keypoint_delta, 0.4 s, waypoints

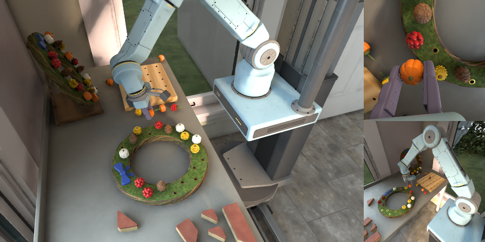R -112 621 675, 26 96 0, -4 1 -100, 29. Base. Camera 724, 0 69 72, 100 0 0

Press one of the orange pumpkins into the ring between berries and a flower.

R498523468498500471502499530 B500500500
